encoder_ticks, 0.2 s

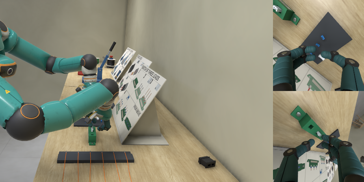R joints 61 35 -38 88 85 -76 -96, 489 -6 57, -10 63 -77, -77 44 46, 17, tips 0 -19 145, 12 16 146, -12 15 146. L joints 58 48 -39 106 62 -95 5, 482 168 46, 11 -10 -99, -62 77 -15, 11, tips 0 15 129, 12 -13 131, -12 -14 131. Torso joints 451. Base. Camera 421 -1019 435, 21 95 -22, 98 -19 9
2739,2444,1613,3047,3010,1179,955,17,0,-19,145,12,16,146,-12,15,146,2708,2591,1605,3258,2750,963,2109,11,0,15,129,12,-13,131,-12,-14,131,451,0,0,2048

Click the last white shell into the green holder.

2742,2442,1614,3035,3012,1179,947,16,0,-17,145,12,16,146,-12,16,146,2696,2578,1638,3215,2737,934,2286,11,0,15,129,12,-13,131,-12,-14,131,451,0,0,2048
